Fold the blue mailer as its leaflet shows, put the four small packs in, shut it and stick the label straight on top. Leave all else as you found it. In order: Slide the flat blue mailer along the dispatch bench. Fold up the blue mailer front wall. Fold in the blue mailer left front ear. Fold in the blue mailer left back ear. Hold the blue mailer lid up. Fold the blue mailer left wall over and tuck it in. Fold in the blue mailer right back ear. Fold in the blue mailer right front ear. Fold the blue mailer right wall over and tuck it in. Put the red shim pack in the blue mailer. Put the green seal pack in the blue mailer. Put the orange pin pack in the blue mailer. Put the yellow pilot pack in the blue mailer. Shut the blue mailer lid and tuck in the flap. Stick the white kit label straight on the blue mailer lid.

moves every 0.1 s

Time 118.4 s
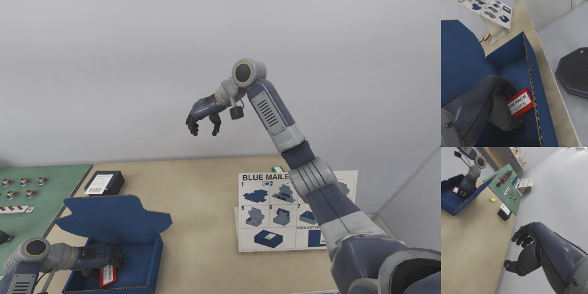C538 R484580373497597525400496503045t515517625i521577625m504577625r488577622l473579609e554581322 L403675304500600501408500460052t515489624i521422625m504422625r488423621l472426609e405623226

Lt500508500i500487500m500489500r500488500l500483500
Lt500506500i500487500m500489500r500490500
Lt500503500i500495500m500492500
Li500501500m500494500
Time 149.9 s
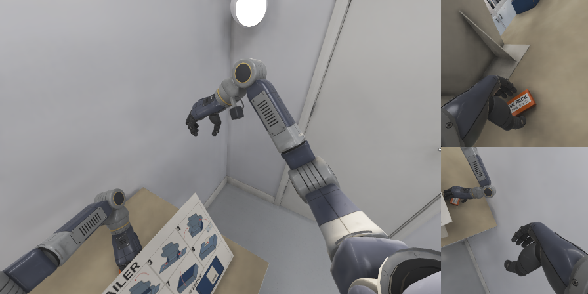C538 R484581373496597525400496503045t515517625i521577625m504577625r488577622l473580609e554581322 L420674310500600501452499588054t515488625i521417626m504420626r487418622l472409608e396600264

L500509499t500490500i500510500m500512500r500512500l500510502
L500504499t500491500i500511500m500506500r500505500l500513500
Lt500498500i500506500m500505500r500506500l500511500
Lt500503499i500507499m500500499r500504499l500510500
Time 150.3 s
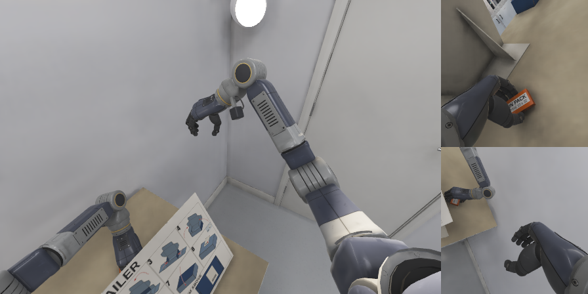C538 R484580373496597525400495503045t515517625i521577625m504577625r488577622l473580609e553581322 L419675310500600500452500588042t515482625i521424626m504427626r487426622l472424609e396601265

Lt501495499m500503499r500507499l500506500
Lt502481496i500510498m500506498r500505500l500505500
L500502500t503469492i499516497m500509498r500504499
Lt502468490i499517496m500510497r501505499
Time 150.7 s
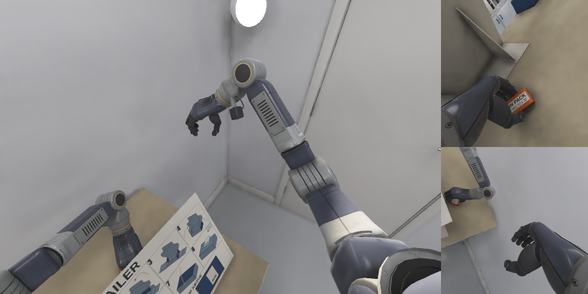C538 R484581373496597525400496503045t515517625i521577625m504577625r488577622l473580609e553581322 L420676310500600500452500588037t516479624i521427625m504428625r487429622l472430609e397601265

Li499517496m500511497r501506498l500502500
Lt500471491
R501499500499501501500 L500498500t499475493i500515497m500510497r500505499
R507495503492506506500 L501479500500499500500t499477494i500513498r500504499e492492500
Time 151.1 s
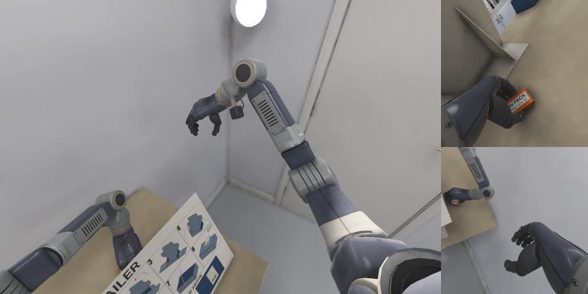C538 R485580373495597523400494505045t515517625i521577625m504577625r488577622l473580609e554581322 L420674310500600500452500588036t517479624i521427625m504428625r487430621l472431609e397601265

R513490507484511513500 L503455500499496500500t498480495i500511498m501508498e486485498
R516487509479514516500 L506441502499486499500t498483496i500510498m501507498e483482495
R517488508477516517500 L511438504499475499500t498485497i500508499r501503499e481480493
R516489508477516517500 L513442505499469500500t498486497i500507499m500506499e483484490
